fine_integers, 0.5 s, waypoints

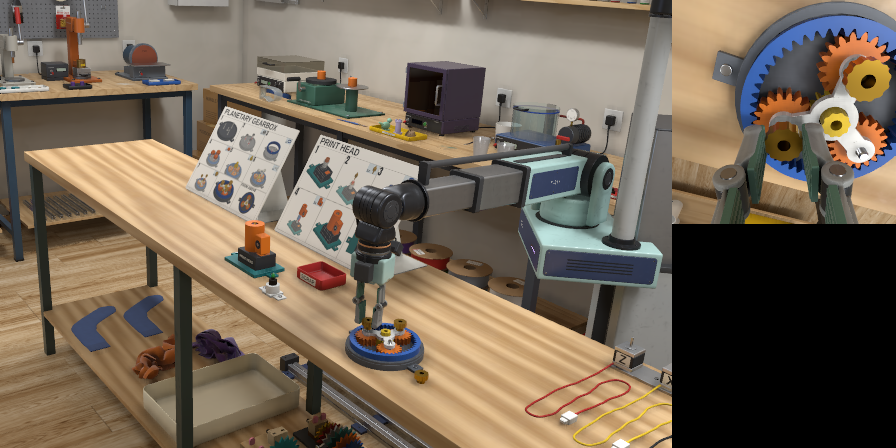R 536 580 66, 0 0 -100, -91 41 0, 24. Base. Camera 503 1917 707, 8 -94 -32, -99 -10 5
53631,57993,6622,-17017,26373,-23,2419,0,0,0

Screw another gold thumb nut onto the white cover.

53642,57986,6509,2362,31311,-44,45,-24,17,1
